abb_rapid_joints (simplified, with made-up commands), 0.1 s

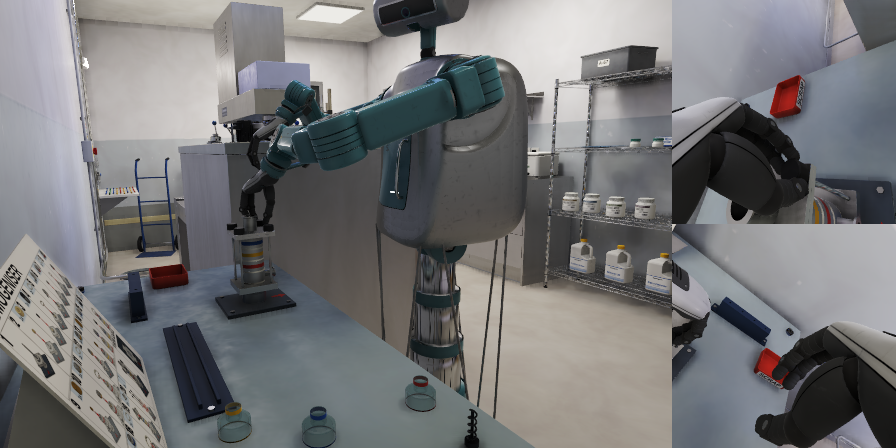R joints 67 60 -53 133 59 -92 59, 417 -230 343, 0 0 -100, 100 8 0, 38, tips 14 20 124, 24 73 125, 7 73 125. L joints 73 11 -85 95 43 -67 50, 456 -75 208, 0 1 -100, -79 61 0, 16, tips 16 -31 124, 24 -63 125, 6 -61 125. Torso joints 450. Base. Camera 490 1068 393, -20 -96 -18, -98 21 -3
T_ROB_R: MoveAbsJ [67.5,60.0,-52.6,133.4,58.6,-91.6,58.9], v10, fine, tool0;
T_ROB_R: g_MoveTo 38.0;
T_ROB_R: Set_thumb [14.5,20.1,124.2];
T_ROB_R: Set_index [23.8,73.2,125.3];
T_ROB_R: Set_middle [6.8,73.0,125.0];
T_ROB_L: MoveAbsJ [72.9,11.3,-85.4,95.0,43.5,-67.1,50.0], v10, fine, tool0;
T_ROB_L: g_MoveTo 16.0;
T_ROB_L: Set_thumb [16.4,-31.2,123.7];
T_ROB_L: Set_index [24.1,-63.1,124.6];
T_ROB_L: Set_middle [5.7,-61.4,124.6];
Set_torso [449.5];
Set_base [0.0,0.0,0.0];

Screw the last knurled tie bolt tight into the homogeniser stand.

T_ROB_R: MoveAbsJ [67.6,60.0,-52.6,133.5,58.7,-91.7,58.9], v10, fine, tool0;
T_ROB_R: Set_thumb [14.6,20.0,124.2];
T_ROB_L: MoveAbsJ [75.3,13.9,-86.1,89.2,64.2,-53.5,15.7], v300, fine, tool0;
T_ROB_L: g_MoveTo 1.3;
T_ROB_L: Set_thumb [18.4,-56.2,113.7];
T_ROB_L: Set_index [22.1,-51.6,120.2];
T_ROB_L: Set_middle [5.5,-47.7,118.6];
Set_base [-0.1,-0.1,0.0];
